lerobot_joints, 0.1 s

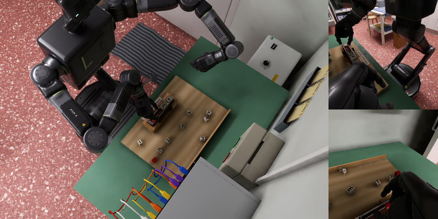R joints 83 15 -92 122 -143 114 -25, 431 -2 924, 37 31 -87, 66 -75 1, 19, tips 15 23 124, 16 71 125, 6 43 74, -10 40 66, -21 39 60. L joints 105 44 -121 62 144 -105 -84, 422 329 942, -50 16 -85, 31 95 0, 20, tips 15 -23 124, 15 -71 126, 6 -44 74, -10 -40 66, -22 -39 59. Torso joints 264. Base. Camera 724 -405 2246, -19 31 -93, 80 60 3
{"right_j1.pos": 83.0, "right_j2.pos": 15.4, "right_j3.pos": -91.7, "right_j4.pos": 121.7, "right_j5.pos": -143.2, "right_j6.pos": 114.0, "right_j7.pos": -25.3, "right_grip.pos": 19, "right_thumb_x.pos": 14.9, "right_thumb_y.pos": 23.2, "right_thumb_z.pos": 123.8, "right_index_x.pos": 15.6, "right_index_y.pos": 70.6, "right_index_z.pos": 125.1, "right_middle_x.pos": 5.8, "right_middle_y.pos": 43.0, "right_middle_z.pos": 74.2, "right_ring_x.pos": -10.1, "right_ring_y.pos": 40.1, "right_ring_z.pos": 66.1, "right_little_x.pos": -21.3, "right_little_y.pos": 38.7, "right_little_z.pos": 60.1, "left_j1.pos": 104.6, "left_j2.pos": 44.0, "left_j3.pos": -120.6, "left_j4.pos": 61.7, "left_j5.pos": 144.0, "left_j6.pos": -105.4, "left_j7.pos": -84.1, "left_grip.pos": 21, "left_thumb_x.pos": 15.0, "left_thumb_y.pos": -22.5, "left_thumb_z.pos": 124.1, "left_index_x.pos": 15.3, "left_index_y.pos": -70.9, "left_index_z.pos": 125.6, "left_middle_x.pos": 6.3, "left_middle_y.pos": -43.8, "left_middle_z.pos": 74.3, "left_ring_x.pos": -10.0, "left_ring_y.pos": -40.1, "left_ring_z.pos": 66.1, "left_little_x.pos": -21.7, "left_little_y.pos": -38.9, "left_little_z.pos": 59.4, "t1.pos": 264.4, "forward.pos": 0.0, "left.pos": 0.0, "turn_left.pos": 0.0}

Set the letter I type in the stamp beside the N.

{"right_j1.pos": 89.1, "right_j2.pos": 12.1, "right_j3.pos": -96.4, "right_j4.pos": 118.3, "right_j5.pos": -132.9, "right_j6.pos": 116.6, "right_j7.pos": -12.1, "right_grip.pos": 19, "right_thumb_x.pos": 15.1, "right_thumb_y.pos": 23.6, "right_thumb_z.pos": 123.8, "right_index_x.pos": 15.4, "right_index_y.pos": 70.8, "right_index_z.pos": 125.1, "right_middle_x.pos": 5.7, "right_middle_y.pos": 43.1, "right_middle_z.pos": 74.4, "right_ring_x.pos": -10.2, "right_ring_y.pos": 40.2, "right_ring_z.pos": 66.2, "right_little_x.pos": -21.0, "right_little_y.pos": 38.6, "right_little_z.pos": 60.0, "left_j1.pos": 104.5, "left_j2.pos": 44.0, "left_j3.pos": -120.6, "left_j4.pos": 61.7, "left_j5.pos": 144.0, "left_j6.pos": -105.4, "left_j7.pos": -84.1, "left_grip.pos": 21, "left_thumb_x.pos": 15.7, "left_thumb_y.pos": -22.3, "left_thumb_z.pos": 124.1, "left_index_x.pos": 15.0, "left_index_y.pos": -71.1, "left_index_z.pos": 124.8, "left_middle_x.pos": 6.2, "left_middle_y.pos": -43.9, "left_middle_z.pos": 74.6, "left_ring_x.pos": -10.0, "left_ring_y.pos": -40.0, "left_ring_z.pos": 66.2, "left_little_x.pos": -21.4, "left_little_y.pos": -38.9, "left_little_z.pos": 58.9, "t1.pos": 264.9, "forward.pos": -0.1, "left.pos": 0.0, "turn_left.pos": 0.0}
